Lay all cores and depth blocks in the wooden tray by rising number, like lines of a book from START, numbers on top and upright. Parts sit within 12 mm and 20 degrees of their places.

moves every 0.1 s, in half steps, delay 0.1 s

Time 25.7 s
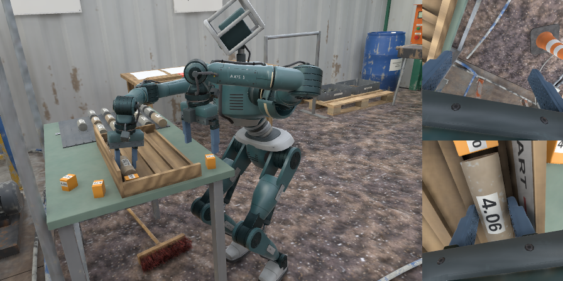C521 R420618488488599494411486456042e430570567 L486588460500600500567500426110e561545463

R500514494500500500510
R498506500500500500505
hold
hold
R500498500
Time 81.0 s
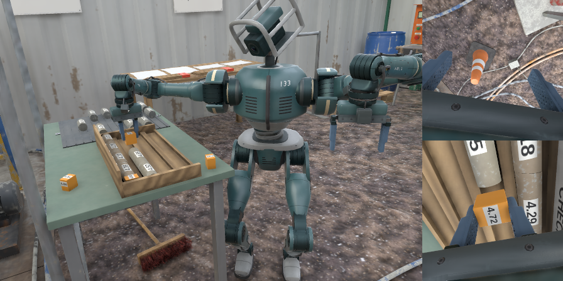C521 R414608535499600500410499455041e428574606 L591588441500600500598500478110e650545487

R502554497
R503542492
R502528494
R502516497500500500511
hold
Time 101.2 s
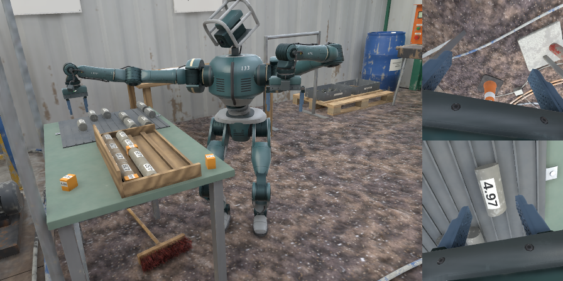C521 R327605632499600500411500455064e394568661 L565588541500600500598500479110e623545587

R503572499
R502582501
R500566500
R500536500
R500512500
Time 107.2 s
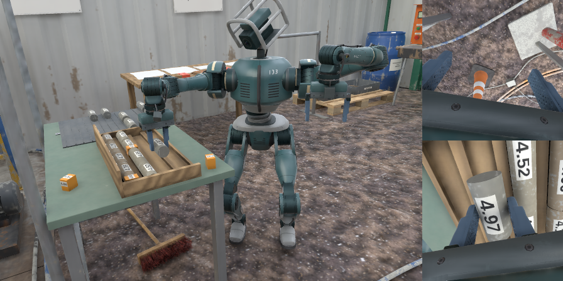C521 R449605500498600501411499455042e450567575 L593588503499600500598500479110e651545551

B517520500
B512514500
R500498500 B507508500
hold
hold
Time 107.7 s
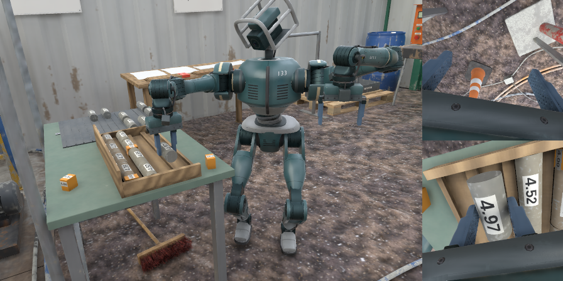C521 R456605491498600501411499455042e458567564 L600588495499600500598500479110e659545541

hold
hold
hold
R497510501
R495524504498500499500
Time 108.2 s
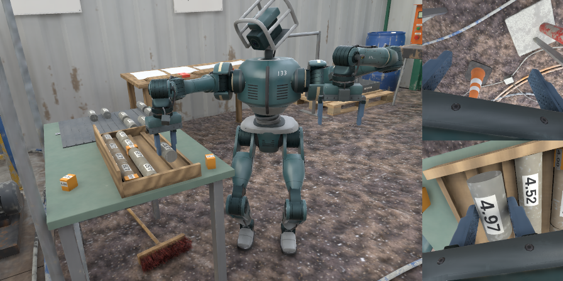C521 R456605491499600501411499455042e458567565 L600588495500600500598500479110e658545541

R496544502
R497558501
R502556497
R504542493
R504524493
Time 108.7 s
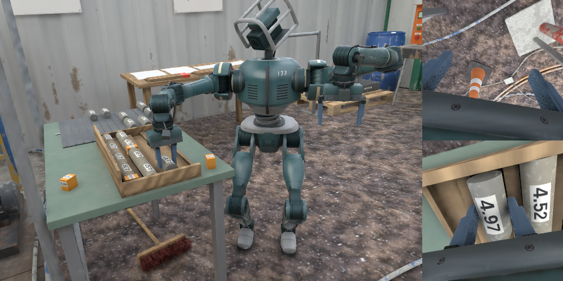C521 R455618491499600500411499455042e456573566 L600588495500600500598500479110e659545541

R502514497500500500510
R500506500
hold
hold
R500496500
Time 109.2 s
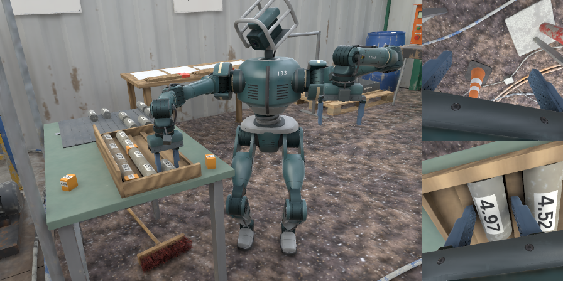C521 R455621490499600500411499455052e457575565 L600588495500600500598500479110e659545541

R500472500
R498444503
R490428522
R479428546500500500512
R466454573
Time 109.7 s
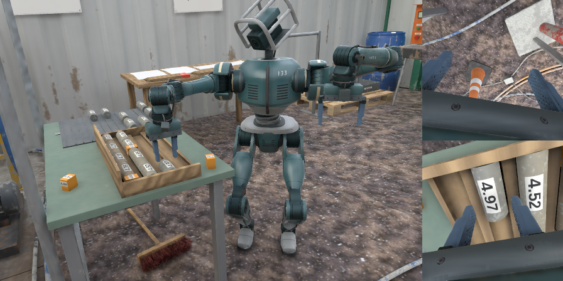C521 R454609494499600500411499455052e456570566 L600588495500600500598500479110e659545541

R456484591
R453500599
R453502599
R452502600
R452502600
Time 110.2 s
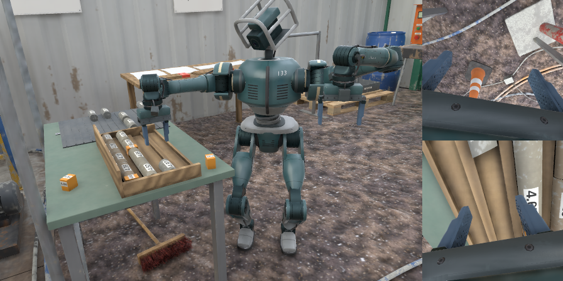C521 R442605518499600499411498455064e438571588 L600588495499600500598500479110e658545541

R452502600
R453500599
R455500597
R455500597
R453500599
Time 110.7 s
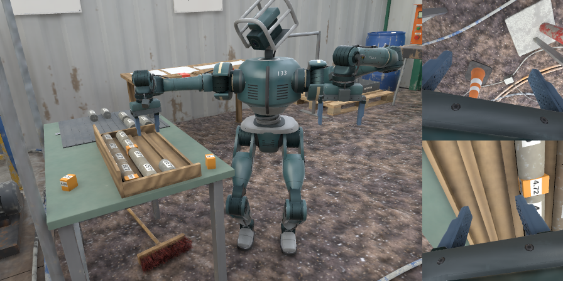C521 R429605545499600499411499455064e429572615 L600588495499600500598500479110e659545541

R453500599
R452500598
R453500596
R455500597
R453498599
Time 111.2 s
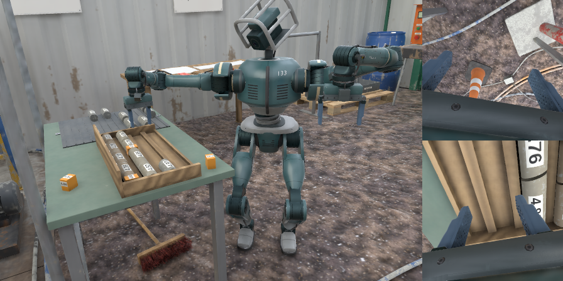C521 R417605572499600499411499455064e430572641 L600588495500600500598500479110e659545541

R452498598e524502576
R452500598
R455502597501500498500
R455502597e534476561
R453500599e538460559
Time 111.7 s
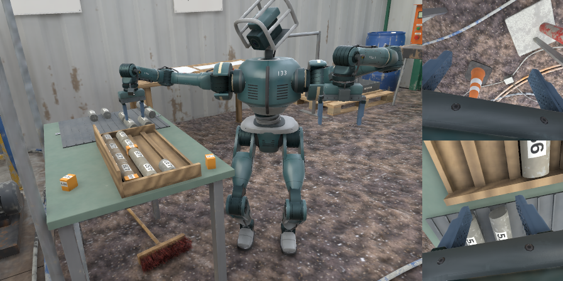C521 R404605598500600500411499455064e437571661 L600588495500600500598500479110e659545541

R453498596e536456548
R457498587
R463498574
R480500544
R494500516
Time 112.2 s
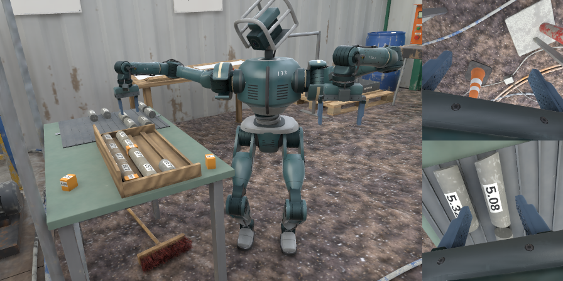C521 R393605622499600500411500455064e446563673 L600588495500600500598500479110e659545541

hold
hold
R497522498
R495546497
R497560498500502500500
R498564499
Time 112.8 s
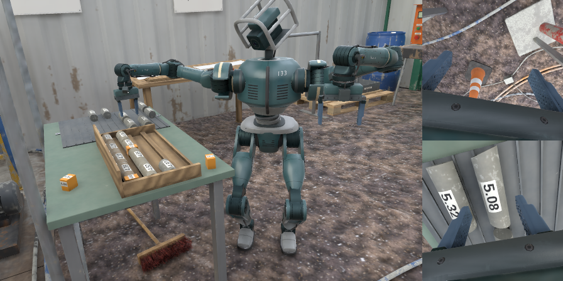C521 R392610622499600500411500455064e446564674 L600588495500600500598500479110e658545541

R498556499
R500540500
R500520500
hold
hold
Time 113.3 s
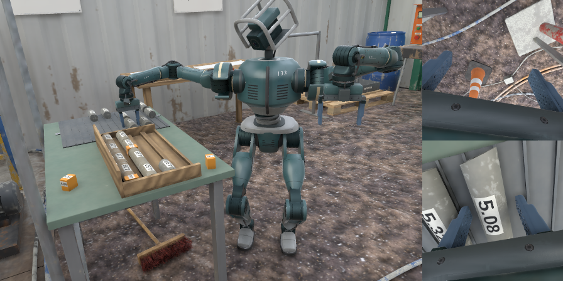C521 R392622622499600500410499456064e446565674 L600588495500600500598500479110e658545541

R500500500500500500460
R500500500500500500460
R500500500500500500460
R500500500500500500460
R500500500500500500460
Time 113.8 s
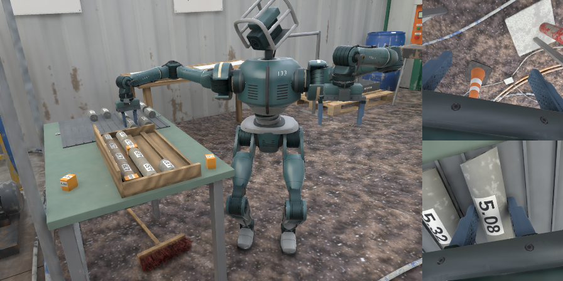C521 R392622622499600500410499456042e446565674 L600588495500600500598500479110e658545541

R500500500500500500490
R500496500500500500490e498504499
R500472500500500500490e498502499
R501442498e500500500
R506420487
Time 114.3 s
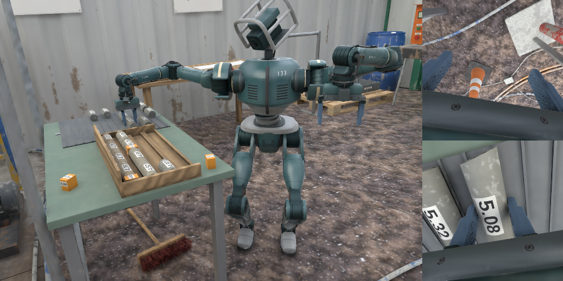C521 R392619622499600500410500456042e446565674 L600588495500600500598500479110e658545541

R514416471
R527444441
R541480417
R546498406
R545498403e467514449
